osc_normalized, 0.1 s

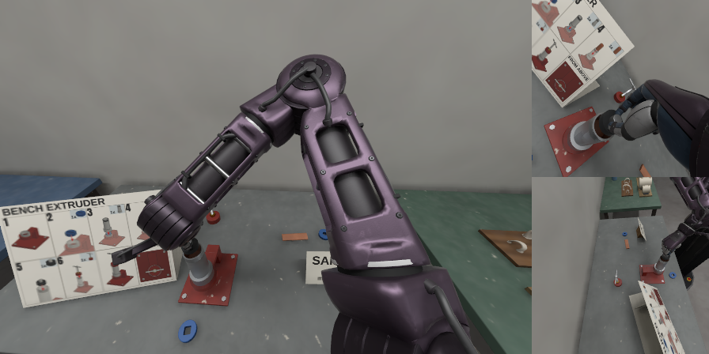R 429 -46 244, 0 0 -100, 98 -17 0, 4, tips 14 28 105, 13 53 105, 5 37 55, -9 35 49, -18 34 44. Base. Camera 122 -53 615, 65 -47 -59, -58 -81 0

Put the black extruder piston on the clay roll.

[-0.003, 0.001, -0.023, 0.000, 0.000, 0.000, 1.00, 0.000, 0.000, 0.000, 0.000, 0.000, 0.000, 0.000, 0.000, 0.000, 0.000, 0.000, 0.000, 0.000, 0.000, 0.000, 0.000, 0.000, 0.000]
